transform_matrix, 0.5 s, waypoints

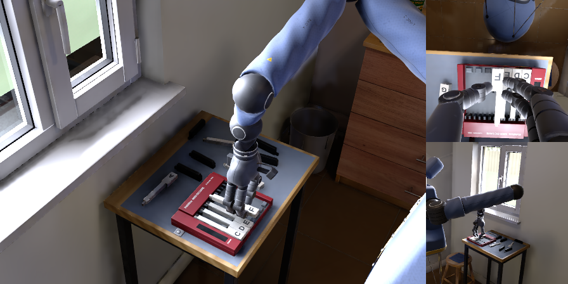R 559 10 67, -5 0 -100, -19 98 1, 18, tips 0 -20 176, 15 20 178, -15 20 178. Base. Camera -26 773 1098, 52 -56 -65, -72 -69 2
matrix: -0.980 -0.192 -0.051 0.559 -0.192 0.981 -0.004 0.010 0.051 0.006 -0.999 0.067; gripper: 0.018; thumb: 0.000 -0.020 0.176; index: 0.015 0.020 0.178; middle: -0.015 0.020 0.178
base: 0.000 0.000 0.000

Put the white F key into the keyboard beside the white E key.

matrix: -0.980 -0.191 -0.053 0.559 -0.192 0.981 0.001 0.010 0.052 0.011 -0.999 0.062; gripper: 0.003; thumb: 0.000 -0.010 0.172; index: 0.015 0.012 0.176; middle: -0.015 0.012 0.176
